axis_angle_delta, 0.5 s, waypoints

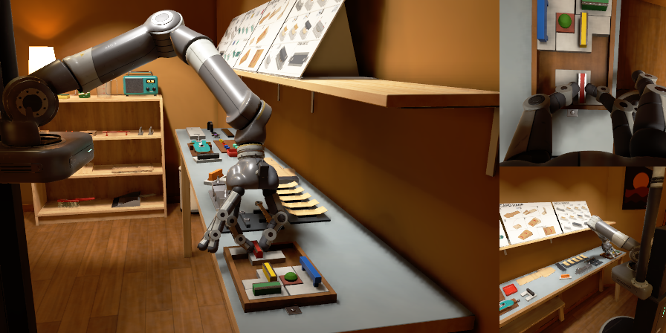R 607 -269 43, 4 -41 -91, -99 -15 2, 8, tips 0 -18 175, 30 94 176, 0 13 177, -30 108 170. Base. Camera 552 -1150 419, 5 97 -24, 100 -5 1

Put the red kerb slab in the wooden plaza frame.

position: 0.1 0.0 0.1; gripper: 1.8; thumb: 0.0 -0.5 0.0; index: 0.0 0.2 -0.1; middle: 0.0 0.6 0.0; ring: 0.0 0.1 -0.1
base: 0.0 0.0 0.0
